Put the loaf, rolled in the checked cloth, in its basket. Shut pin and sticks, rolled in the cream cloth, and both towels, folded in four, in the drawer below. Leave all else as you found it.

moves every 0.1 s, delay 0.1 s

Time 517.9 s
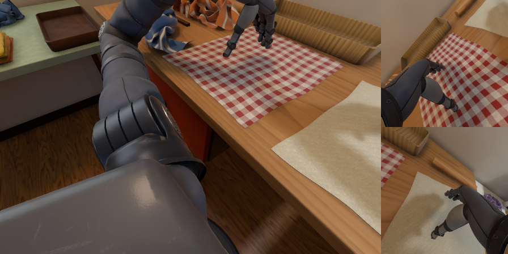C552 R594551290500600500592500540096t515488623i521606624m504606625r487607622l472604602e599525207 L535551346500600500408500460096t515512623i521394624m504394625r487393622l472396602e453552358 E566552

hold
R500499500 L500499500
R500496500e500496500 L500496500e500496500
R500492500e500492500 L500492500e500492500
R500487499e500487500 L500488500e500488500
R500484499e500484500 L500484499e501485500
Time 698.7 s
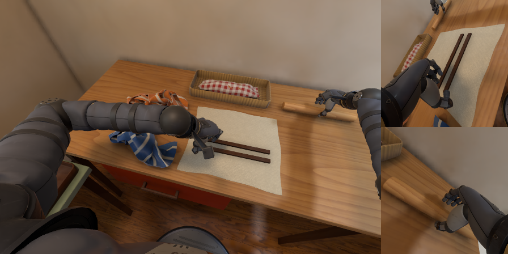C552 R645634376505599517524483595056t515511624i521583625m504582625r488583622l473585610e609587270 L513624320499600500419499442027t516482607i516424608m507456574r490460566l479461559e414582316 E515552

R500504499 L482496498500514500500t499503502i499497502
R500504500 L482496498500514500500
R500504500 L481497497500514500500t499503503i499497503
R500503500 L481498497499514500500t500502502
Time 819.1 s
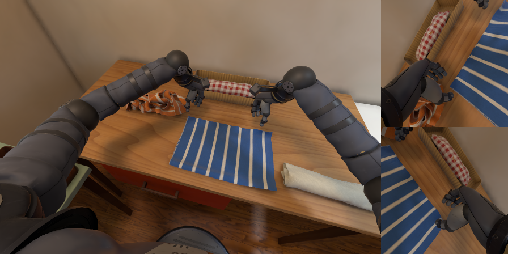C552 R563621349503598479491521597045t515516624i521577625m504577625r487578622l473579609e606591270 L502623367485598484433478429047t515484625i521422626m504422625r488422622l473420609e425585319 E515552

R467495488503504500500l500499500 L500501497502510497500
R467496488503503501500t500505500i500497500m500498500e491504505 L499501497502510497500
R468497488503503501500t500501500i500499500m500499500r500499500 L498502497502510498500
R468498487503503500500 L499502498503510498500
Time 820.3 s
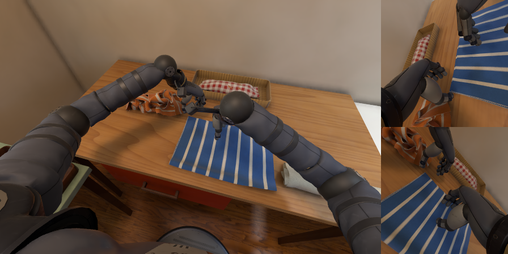C553 R521619332499600492508508599040t515519624i521574625m504575625r488575622l473577609e587599278 L502626366492600496407492464048t515485625i521421625m504421625r488421621l473419609e419588316 E515552

R467504483502504500500m500499500r500499500e484485517 L501503499500510497500l500499500
R468505483502504500500e482483517 L501503499501510498500
R469505483502504499500t500501500i500499500l500499500e480485516 L500503499501510498500
R470506484502504500500i499500500e476489514 L500504499500511498500
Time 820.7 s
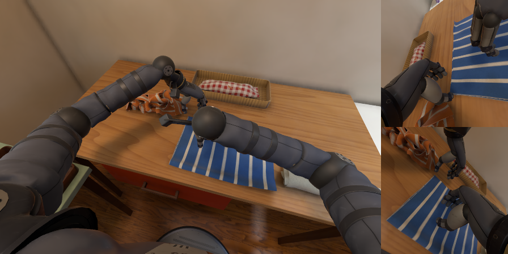C553 R508621325499600496514504599039t515520624i521574625m504574625r488575622l473577609e581593285 L503627365496600498402495479048t515485625i521421625m504421625r488421621l472419609e419589315 E515552

R471507484502504500500i500499500e475490512 L500504499500511497500t500501500i500499500r500499500
R474508485502504500500i500501500e475495508 L501505500501510497500
R476509486502504500500i501500500e475498506 L500507500501510498500
R478514487502504500500e477503503 L500510499500509499500
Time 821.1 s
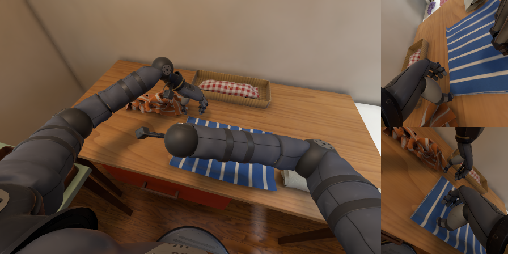C553 R495624318500600499520501598038t515520624i521573625m504574625r488574622l473576609e570589290 L503629365499600500400499495049t515485625i521421625m504421625r488420621l472418609e420590315 E515552

R482519489 L500512499500507499500
R487519492501502500500i499500500 L500511500500505499500
R491514494 L500509500500504499500
R495507497500501500500
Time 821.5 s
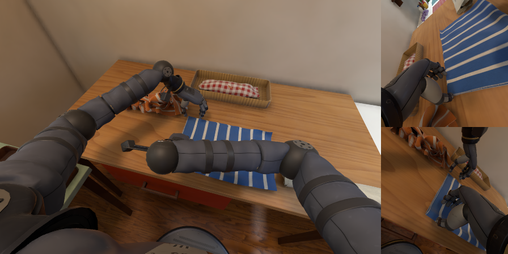C553 R488631314500600501524499597038t515520624i521573625m504574625r488574622l473576609e562592290 L503633365501600500400501506049t514485625i521421625m504421625r488420621l472418609e422591315 E515552

hold
L500500500
hold
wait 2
R501502501t500499500 L500501499
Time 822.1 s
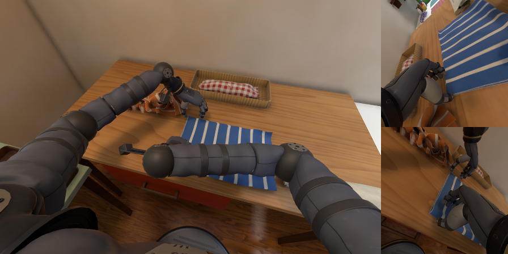C552 R486633313500600501525499597038t515521624i521573625m504574625r488574622l473576609e560593289 L503634365502600500400502507049t514485625i521421625m504421625r488420621l472418609e423592315 E515552

R501505502i500501500m500501500r500501500l500501500 L500503499
R501508503 L500506498
R501510503t500498500i500502500m500502500l500502500 L501508498500500501500
R502511504m500501500r500501500 L501508497
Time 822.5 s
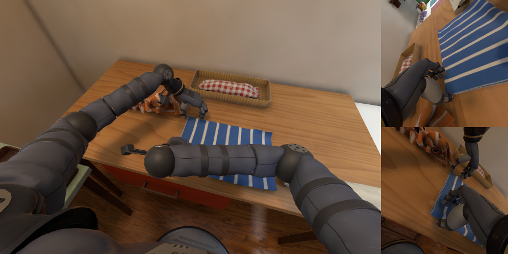C552 R487635314500600501525499597040t515520624i521574625m504575625r488575622l473577609e561594289 L503636364501600500400501507049t514485625i521421625m504421625r488420621l472418609e422592315 E515552

R502511504m500501500 L501508497
R501509503 L500507498
R500506502 L500504499
hold
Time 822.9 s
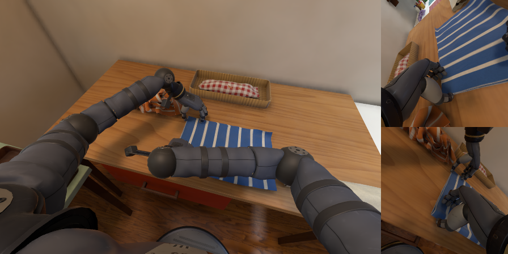C552 R487639316500600501525499597042t515518624i521576625m504576625r488576622l473578609e562595288 L503639363501600500400501507049t514485625i521421625m504421625r488420621l472418609e423594314 E515552

L500500499
hold
L500500500
hold
R500501500 L500501500
R501503500 L500502500
